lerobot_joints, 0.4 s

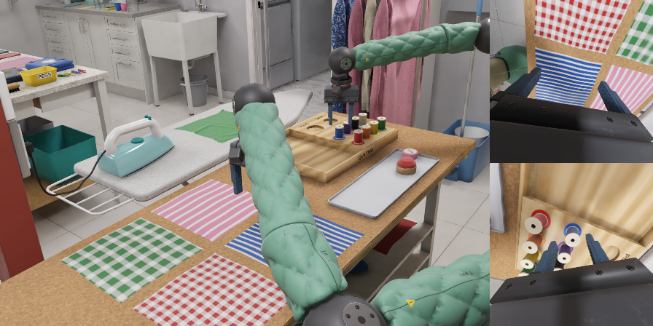R joints 122 42 -117 97 -68 84 -72, 807 -236 101, 0 -1 -100, 87 50 0, 54. L joints 107 71 -81 112 105 -110 -50, 639 451 182, 0 -1 -100, 100 -5 0, 110. Torso joints 445. Base. Camera 52 1203 706, 58 -70 -42, -79 -62 -5
{"right_j1.pos": 122.3, "right_j2.pos": 42.2, "right_j3.pos": -117.0, "right_j4.pos": 96.8, "right_j5.pos": -67.7, "right_j6.pos": 83.6, "right_j7.pos": -72.3, "right_grip.pos": 49, "left_j1.pos": 106.6, "left_j2.pos": 71.4, "left_j3.pos": -80.9, "left_j4.pos": 111.7, "left_j5.pos": 104.7, "left_j6.pos": -110.3, "left_j7.pos": -49.6, "left_grip.pos": 100, "t1.pos": 445.5, "forward.pos": 0.0, "left.pos": 0.0, "turn_left.pos": 0.0}

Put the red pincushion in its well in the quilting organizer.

{"right_j1.pos": 126.5, "right_j2.pos": 44.8, "right_j3.pos": -116.8, "right_j4.pos": 105.0, "right_j5.pos": -66.1, "right_j6.pos": 84.3, "right_j7.pos": -67.0, "right_grip.pos": 76, "left_j1.pos": 106.6, "left_j2.pos": 71.3, "left_j3.pos": -80.9, "left_j4.pos": 111.6, "left_j5.pos": 104.7, "left_j6.pos": -110.3, "left_j7.pos": -49.6, "left_grip.pos": 100, "t1.pos": 445.4, "forward.pos": 0.0, "left.pos": 0.0, "turn_left.pos": 0.0}
